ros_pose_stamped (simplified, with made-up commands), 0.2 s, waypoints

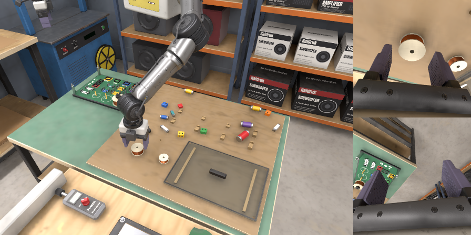R 420 -360 298, 0 1 -100, -57 -82 -1, 94. L 611 409 59, 1 0 -100, -46 89 0, 64. Base. Camera 1029 918 744, -60 -46 -66, -60 80 0
right_pose: {position: {x: 0.4198, y: -0.3602, z: 0.2976}, orientation: {x: -0.955, y: 0.296, z: 0.001, w: 0.003}}
right_gripper: {position: 0.0940}
left_pose: {position: {x: 0.6108, y: 0.4092, z: 0.0592}, orientation: {x: -0.238, y: 0.971, z: 0.000, w: 0.004}}
left_gripper: {position: 0.0641}
base: {forward: 0.0000, left: 0.0000, turn_left: 0.000}

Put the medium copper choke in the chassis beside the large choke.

right_pose: {position: {x: 0.4196, y: -0.3602, z: 0.2974}, orientation: {x: -0.955, y: 0.296, z: 0.001, w: 0.003}}
left_pose: {position: {x: 0.6115, y: 0.4084, z: 0.0562}, orientation: {x: -0.280, y: 0.960, z: -0.001, w: 0.000}}
base: {forward: 0.0000, left: -0.0002, turn_left: 0.000}
